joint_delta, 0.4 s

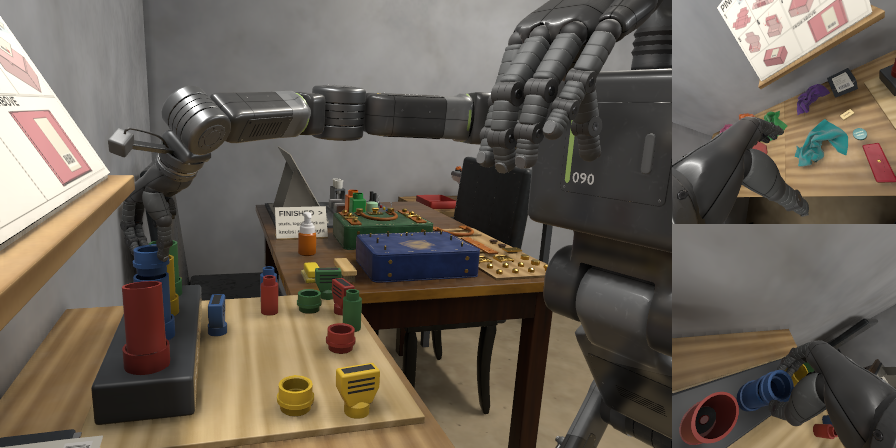R joints 93 32 -95 54 57 -89 93, 642 -381 216, 0 0 -100, 34 -94 0, 40, tips 14 17 124, 24 73 125, 6 73 125, -10 42 56, -22 42 51. L joints 99 42 -64 110 71 -102 61, 468 161 405, 0 0 -100, -100 0 0, 96, tips 15 12 123, 21 -106 124, 4 -106 125, -13 -107 122, -28 -104 102. Torso joints 335. Base. Camera 821 406 434, -54 -81 -22, -84 55 2

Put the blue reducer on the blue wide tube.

R496498500493498505498486t503530492i499485497m500486496r500500500l501499500 B500500500
